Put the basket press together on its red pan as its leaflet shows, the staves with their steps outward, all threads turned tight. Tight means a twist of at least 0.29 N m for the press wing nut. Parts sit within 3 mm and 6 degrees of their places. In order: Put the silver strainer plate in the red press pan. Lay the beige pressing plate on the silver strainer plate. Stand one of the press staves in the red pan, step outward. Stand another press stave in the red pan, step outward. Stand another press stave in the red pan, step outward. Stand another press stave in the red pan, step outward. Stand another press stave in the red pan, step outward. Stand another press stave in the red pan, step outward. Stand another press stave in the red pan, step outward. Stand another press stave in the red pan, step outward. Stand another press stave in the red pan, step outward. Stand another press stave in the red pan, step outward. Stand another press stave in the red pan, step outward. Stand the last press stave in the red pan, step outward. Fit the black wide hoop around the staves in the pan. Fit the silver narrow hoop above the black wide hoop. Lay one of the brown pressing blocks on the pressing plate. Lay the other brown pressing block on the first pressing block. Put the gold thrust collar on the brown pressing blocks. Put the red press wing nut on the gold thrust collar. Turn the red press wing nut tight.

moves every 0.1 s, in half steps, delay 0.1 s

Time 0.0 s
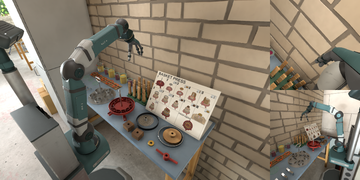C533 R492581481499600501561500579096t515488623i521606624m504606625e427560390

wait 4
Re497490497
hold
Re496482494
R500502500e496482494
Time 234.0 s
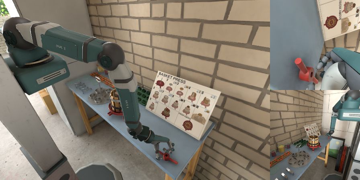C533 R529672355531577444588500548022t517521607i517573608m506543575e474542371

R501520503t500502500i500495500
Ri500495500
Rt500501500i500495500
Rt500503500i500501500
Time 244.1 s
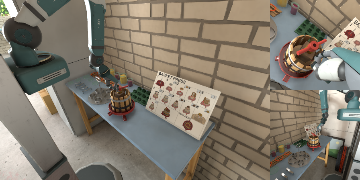C533 R448620433474595481576532557000t532578595i529610621m505540564e451475433

R479502574500474500500
R510500583500482500500
R543500575
R565500554500504500500i501502499
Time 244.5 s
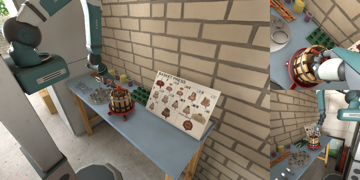C533 R446621447477595476566533568000t532578595i528608622m505540564e444474439

R576500518500514500500
R573500483500520500500i501503499
R553502448501524498500
R526502426501524498500
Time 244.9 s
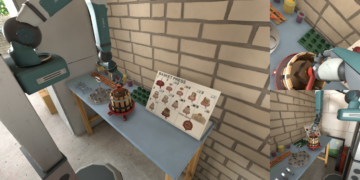C533 R460621449475594479572533561000t532578595i530610621m505540564e450475433

R487500418500518500500i499501499
R457500425500510500500i498500500
R434502449500500500500
R421502479500488500500i498497501
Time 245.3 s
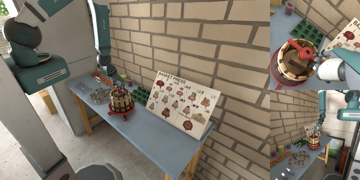C533 R456622434473595482579532553000t532578595i530614620m505540564e454475429

R429500516500478500500
R446502547500472500500i499495502
R480502573499474502500i500497501
R510502583499482502500i501498501
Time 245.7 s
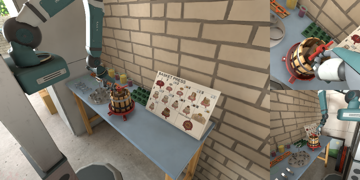C533 R444622438476595478570532564000t532578595i527609621m505540564e447476438

R543500575i502500500
R565500554500504500500
R575500519500514500500i502502499
R572500485501520498500i501503499
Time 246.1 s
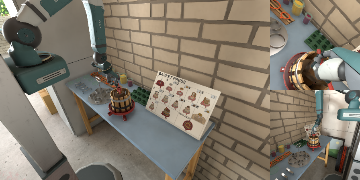C533 R453622451476594477567533566000t532578595i529607622m505540564e447475438

R553500448501524498500
R526500426501524498500i500503499
R489500419500518500500i499503499
R457500425500510500500
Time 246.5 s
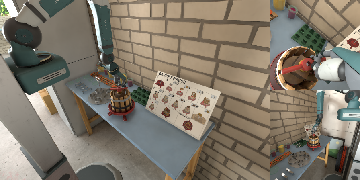C533 R461622441473595481577532555000t532578595i531610621m505540564e453475430

R434502449500498500500i498500500
R421502479500488500500i498498501
R429502516500478500500i499496502
R446502547499472502500
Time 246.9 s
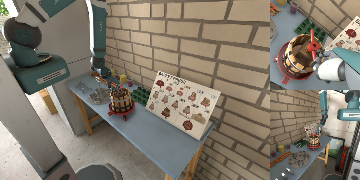C533 R448622433474595481576532557000t532578595i528613620m505540564e451476433

R477502573499474502500i500496502
R510500583500482500500
R543500575500494500500i501499500
R566500555500504500500i502500500
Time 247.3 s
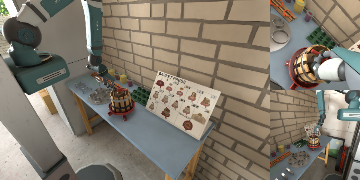C533 R446623447478595476566533568000t532578595i527607623m505540564e445476440

R576500518500514500500i502500499
R573500483500520500500i501502499
R551500447500524500500
R526500426501524498500i499504498
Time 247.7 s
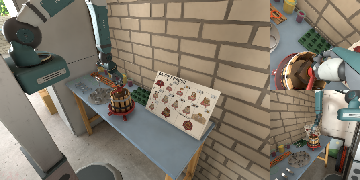C533 R460623449475594479572533561000t532578595i530606622m505540564e451476434

R487502418501518498500i499504499
R457502425500510500500i498503499
R431502450500498500500
R421502479500488500500i498498501
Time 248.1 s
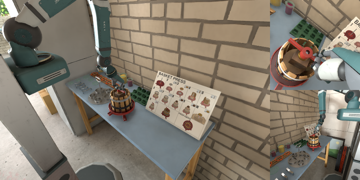C533 R456623434473595482578533553000t532578595i529613620m505540564e454476430

R429502516500478500500i499497501
R449500548500472500500i500496502
R480500573499474502500i501496501
R510500583499482502500i502497501
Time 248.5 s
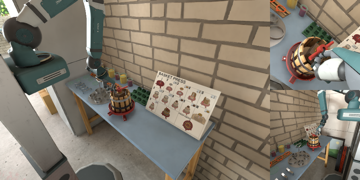C533 R444623438477595478569532564000t532578595i527610621m505540564e447477439

R545500576500494500500
R567500553500504500500i502501500
R576502518500514500500
R571502482500520500500i501503499
